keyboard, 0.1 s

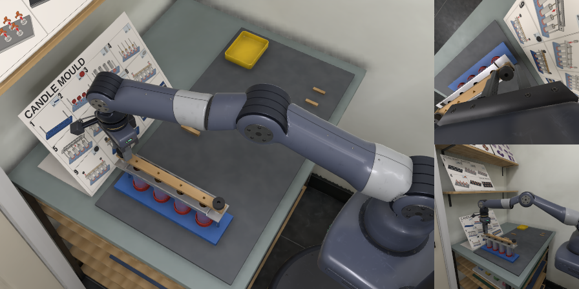R -226 1007 659, -1 100 0, -64 -1 77, 37. Base. Camera 1166, 1 83 56, 100 -1 0

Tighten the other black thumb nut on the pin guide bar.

> q11
